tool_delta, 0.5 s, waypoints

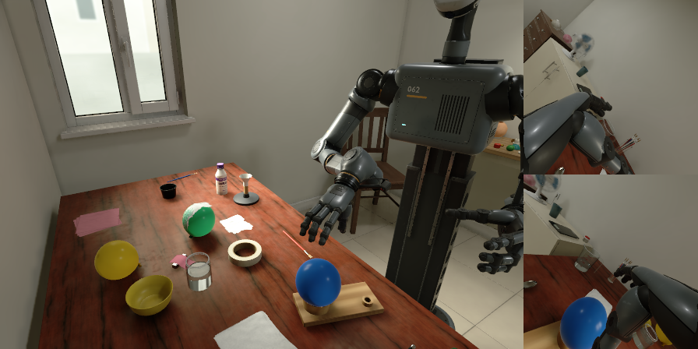R 168 441 618, -22 94 -26, -61 -34 -72, 96, tips 17 -31 110, 31 125 111, 6 126 112, -20 126 108. L 389 321 468, -100 0 3, 3 -4 100, 96, tips 17 13 122, 29 -106 124, 6 -107 125, -18 -107 121. Base. Camera 648, 0 40 92, 100 1 0

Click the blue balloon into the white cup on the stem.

R498500614t500500500i500499500m500500500r500500500 L500500500
